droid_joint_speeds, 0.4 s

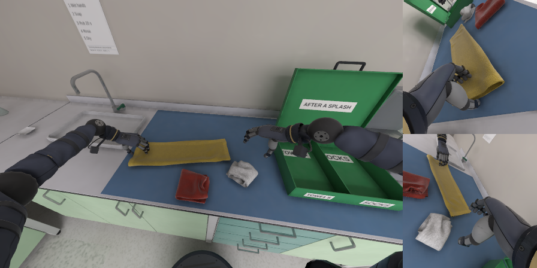R joints 77 84 -82 123 89 -38 -3, 472 -267 1064, 16 14 -98, 74 64 21, 80, tips 15 -1 124, 21 94 125, 4 94 125, -13 95 122, -27 92 108. L joints 67 42 -74 52 119 -72 -96, 620 278 920, 12 -8 -99, 4 100 -8, 63, tips 15 -8 125, 21 -87 125, 4 -87 125, -12 -84 122, -27 -86 109. Torso joints 761. Base. Head -6 43. Camera 132 -8 1478, 73 -7 -68, -10 -100 0

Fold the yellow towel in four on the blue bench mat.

[0.00, 0.00, 0.00, 0.00, -0.01, 0.00, 0.01, 0.17, 0.000, 0.000, 0.000, 0.000, 0.000, 0.000, 0.000, 0.000, 0.000, 0.000, 0.000, 0.000, 0.000, 0.000, 0.000, -0.01, -0.02, 0.01, -0.02, 0.01, -0.01, 0.00, 0.76, 0.000, -0.039, -0.007, 0.000, 0.030, -0.003, 0.000, 0.029, -0.003, 0.000, 0.023, 0.000, 0.000, 0.025, 0.000, 0.000, 0.000, 0.000, 0.000, 0.00, 0.00]
